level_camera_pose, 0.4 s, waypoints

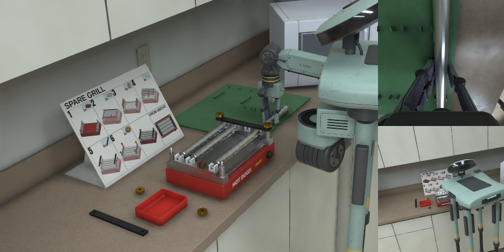R 248 862 1882, 0 100 0, 82 0 -57, 28. Base. Camera 894, -3 42 91, 100 7 0
R562715720500600500582500443028 B500500500

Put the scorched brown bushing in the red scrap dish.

R562714720500600500582500443039
